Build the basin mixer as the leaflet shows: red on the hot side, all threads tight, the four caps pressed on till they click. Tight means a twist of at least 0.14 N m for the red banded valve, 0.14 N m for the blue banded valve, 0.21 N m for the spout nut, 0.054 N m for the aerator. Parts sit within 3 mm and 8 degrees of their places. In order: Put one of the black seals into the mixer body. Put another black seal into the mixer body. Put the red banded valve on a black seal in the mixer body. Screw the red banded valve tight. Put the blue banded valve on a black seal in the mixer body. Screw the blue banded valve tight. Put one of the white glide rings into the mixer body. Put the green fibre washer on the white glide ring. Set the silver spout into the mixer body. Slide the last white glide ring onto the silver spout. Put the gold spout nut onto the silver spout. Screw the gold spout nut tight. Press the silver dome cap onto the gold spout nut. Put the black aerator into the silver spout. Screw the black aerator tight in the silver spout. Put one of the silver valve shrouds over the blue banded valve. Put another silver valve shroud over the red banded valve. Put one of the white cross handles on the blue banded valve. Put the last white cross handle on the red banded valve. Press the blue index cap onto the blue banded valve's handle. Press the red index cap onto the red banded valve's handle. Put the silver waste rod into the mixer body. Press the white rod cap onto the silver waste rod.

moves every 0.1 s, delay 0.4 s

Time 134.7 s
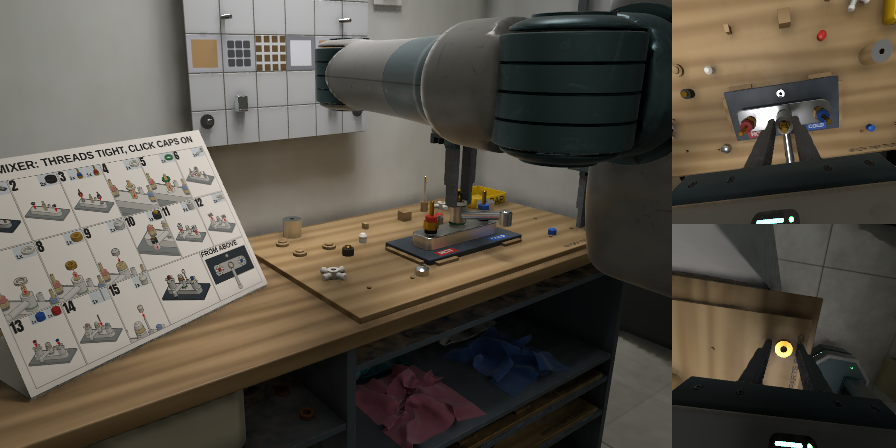C518 R643600552500600500557500418045e717516514 L563579530500600500582500557031e506512466

L501502499
L501502498
hold
L502502497
L501502496
hold
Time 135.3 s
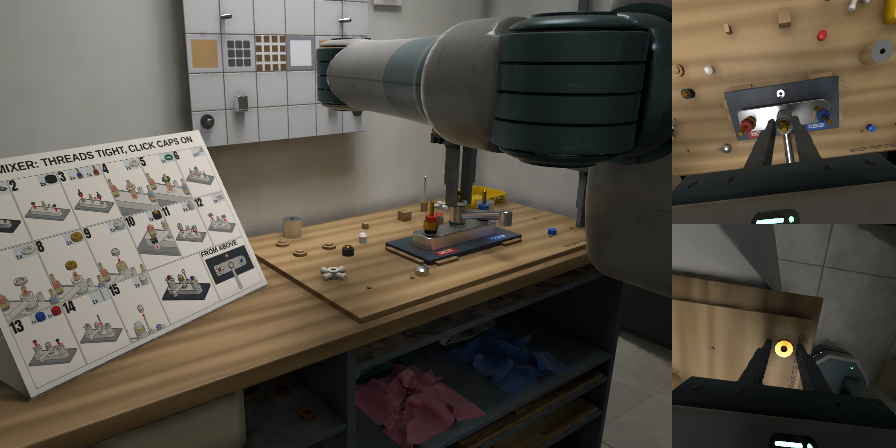C518 R643600552500600500557500418045e717516514 L563579530500600500582500558031e506512466

hold
L500502495
L499502495
hold
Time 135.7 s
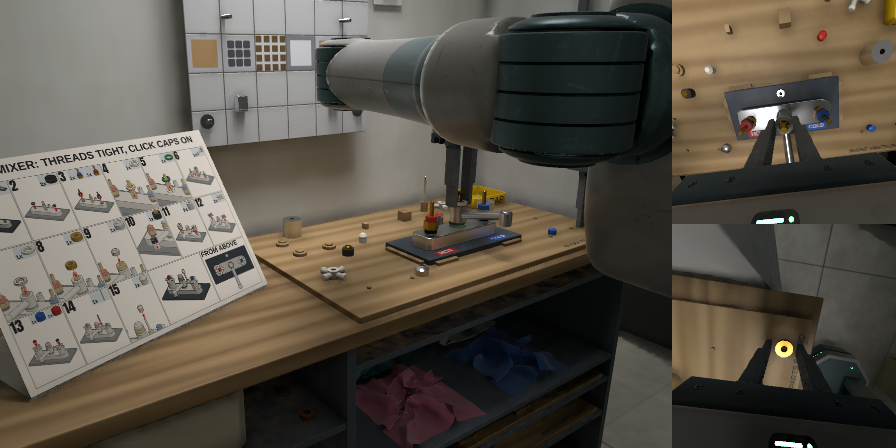C518 R643600552500600500557500418045e717516514 L563579530499600501582500558031e506511466

L498502495
L497502495
hold
L496503496
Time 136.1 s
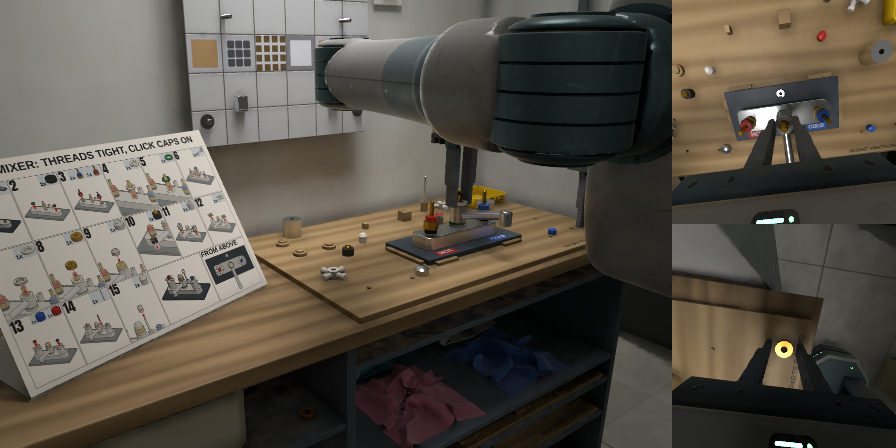C518 R643600552500600500557500418045e717516514 L563579530500600501582500558031e505511466

hold
L495503497
hold
L495502498
L495503499
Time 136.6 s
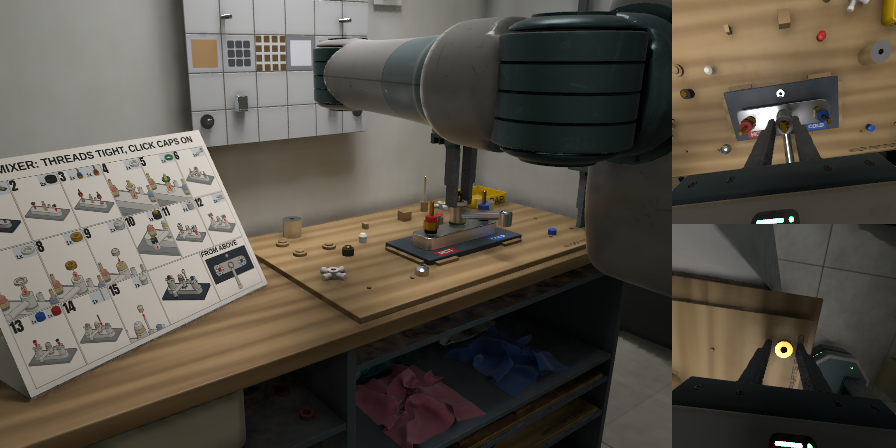C518 R643600552500600500557500418045e717516514 L563579530500600501582499557031e505512466

L495503500499500501500
hold
L496502501
hold
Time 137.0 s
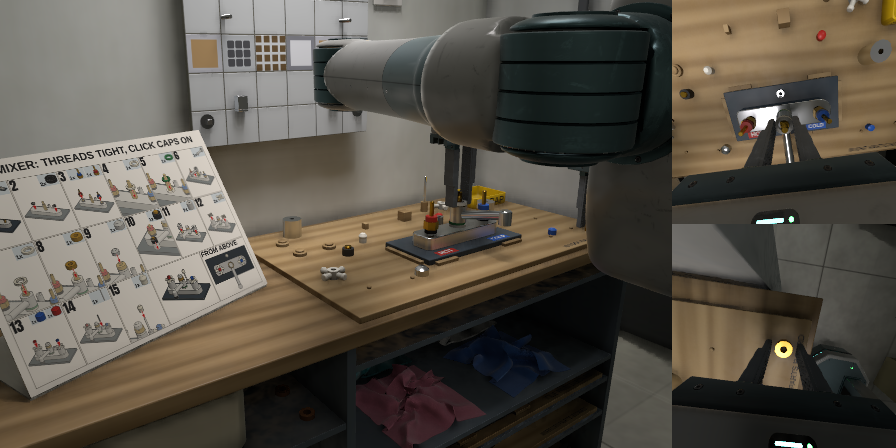C518 R643600552500600500557500418045e717516514 L563579530501600501582499557031e505512466

L497503502
hold
L498502502
L499502502
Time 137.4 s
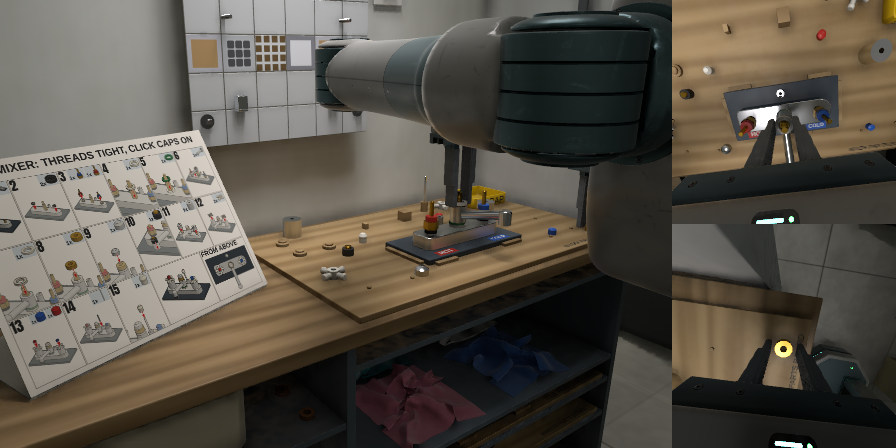C518 R643600552500600500557500418045e717516514 L563579530501600500582499557031e506512466

L500502501
hold
L501502500
L501502499
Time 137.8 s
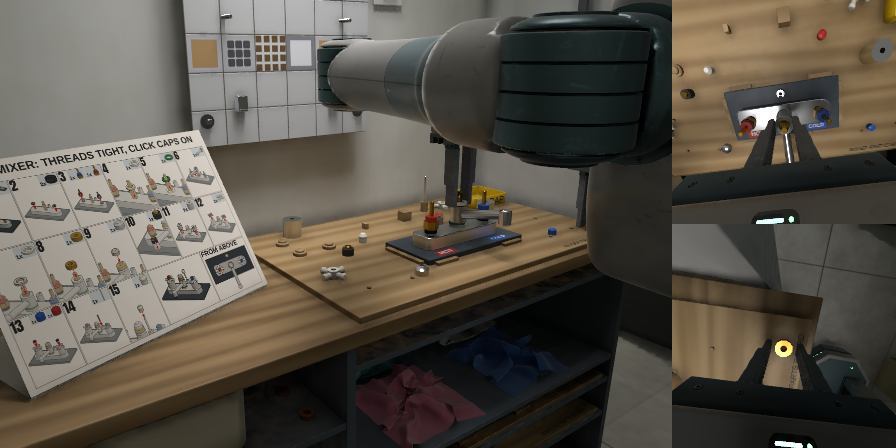C518 R643600552500600500557500418045e717516514 L563579531500600499582500557031e506512466

L502502499
L503502498
L503502497
L503502496
L502502495
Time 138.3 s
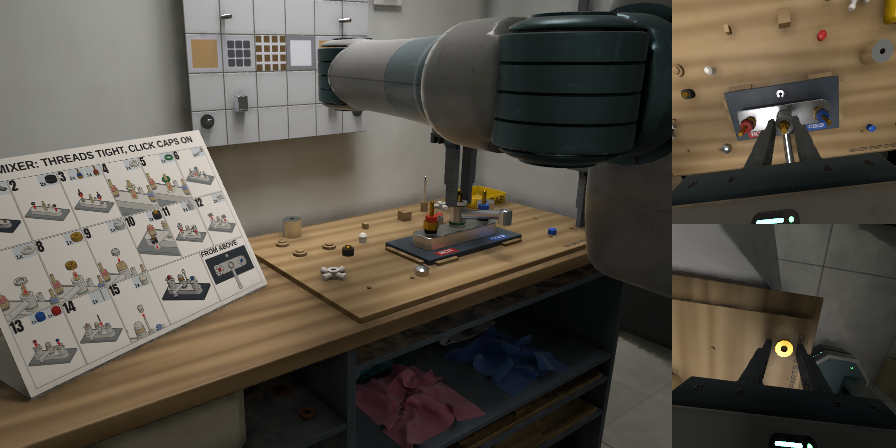C518 R643600552500600500557500418045e717516514 L563579531500600500582500557031e507512467

L502502494
hold
L501502493
L501502493
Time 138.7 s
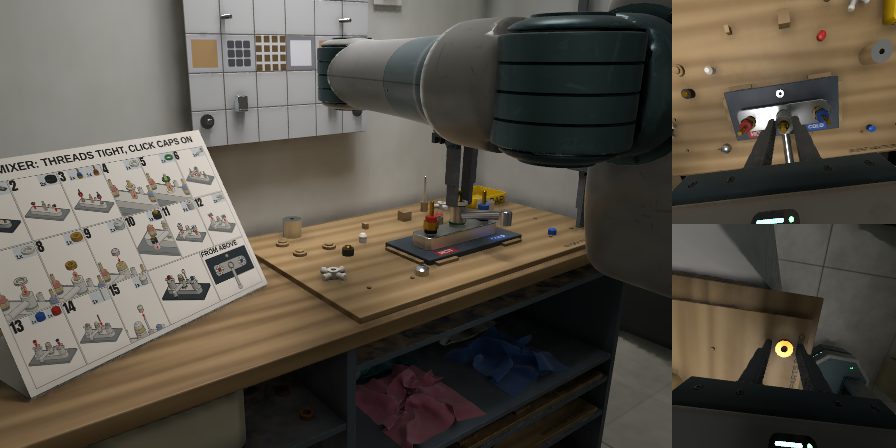C518 R643600552500600500557500418045e717516514 L563579531499600500582500558031e506511466

L500502492
hold
L499502494
L499502496498501499500
